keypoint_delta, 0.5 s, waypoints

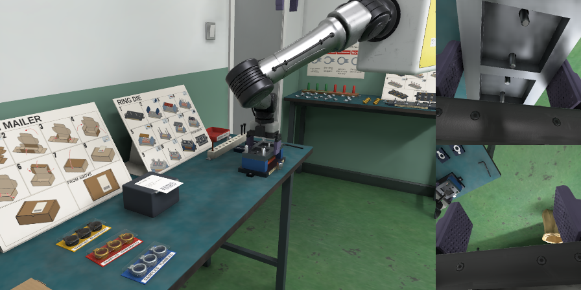R 318 -122 1689, 0 100 0, 73 0 68, 94. L 169 400 1202, 0 100 0, 86 0 -50, 94. Base. Camera 1271, 0 31 95, 100 0 0

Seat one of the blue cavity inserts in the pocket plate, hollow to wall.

R500500500 L493468519482499510520500488 B500500500
